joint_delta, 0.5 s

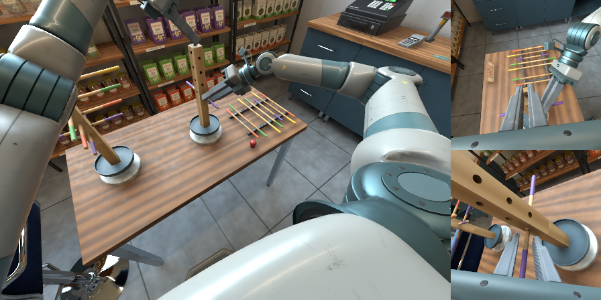R joints 72 66 -75 106 -76 39 34, 672 -265 1007, 46 67 -58, 11 -70 -71, 26. L joints 92 -13 -47 45 -100 86 -30, 718 -256 1211, 6 -64 -77, -100 -10 0, 9. Torso joints 704. Base. Camera 122 -40 1422, 54 -30 -79, -49 -87 0

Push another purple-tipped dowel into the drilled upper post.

R504578529508539548431500 L500500500499500500499491
